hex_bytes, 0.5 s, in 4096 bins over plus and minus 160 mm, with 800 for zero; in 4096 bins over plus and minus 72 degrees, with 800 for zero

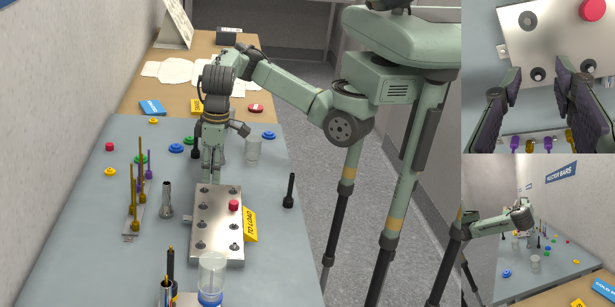R 2 630 1068, 1 100 -1, -16 -1 -99, 38. Base. Camera 715, 3 47 88, 100 -7 0

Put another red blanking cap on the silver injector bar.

3934457F98037FC4A3AF2800800800
